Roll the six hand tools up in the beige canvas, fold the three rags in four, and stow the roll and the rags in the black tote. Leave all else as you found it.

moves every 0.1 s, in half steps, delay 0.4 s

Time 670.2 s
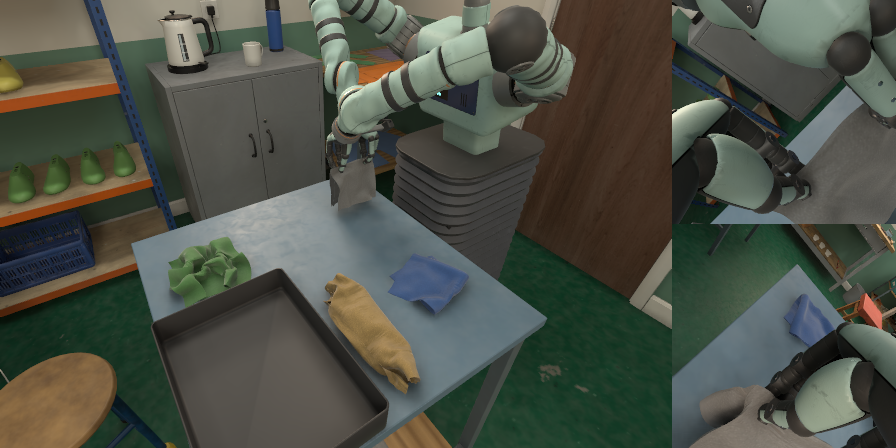C537 R515609464500600500553500415000t512531605i517544606m505544606e489516535 L497609453500600500553500415000t513469605i518458605m502460605e565529406

R503500502502500501500 L504498500502500501500
R506500501503500502500 L506498499502500504500
R510500499505500503500 L508500498504500505500
R508500498505500503500 L508500498507500504500
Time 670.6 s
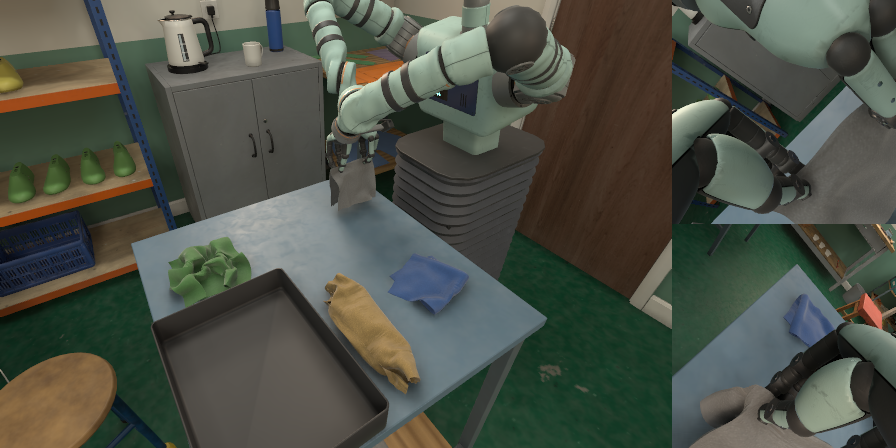C537 R515609464500600500553500415000t512531605i517544606m505544606e485520538 L497609453500600500553500415000t513469605i518458605m502460605e565529406

R508500498505500503500 L508500498507500504500
R507500500505500503500e507498485 L507500500505500503500
R509500501507500504500e507498485 L507500500505500503500
R509500501507500504500e508498484 L507500500505500503500
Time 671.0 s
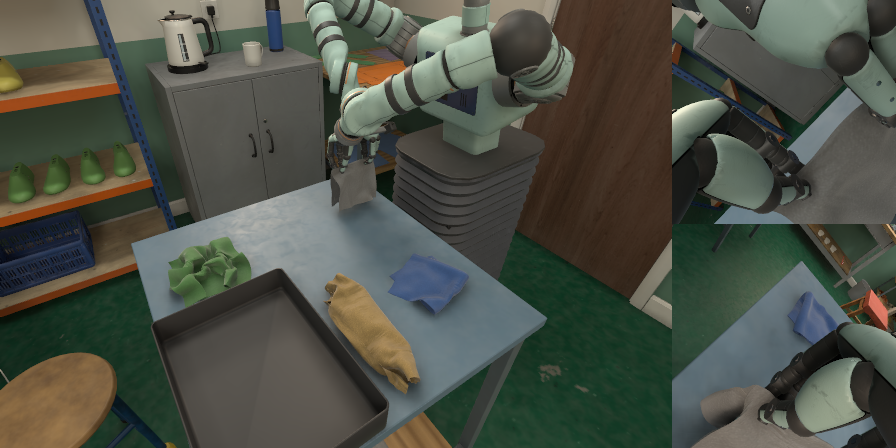C537 R516609464498600503553504415000t512531605i517544606m505544606e485521537 L498610452498600503553504415000t513469605i518458605m502460605e567530404

R510500499505500503500e508498484 L509500501505500503500
R510500499505500503500e508498484 L509500501507500504500
R507500500504500505500e510496485 L508500498507500504500
R507500500504500505500e510498485 L508500498505500503500
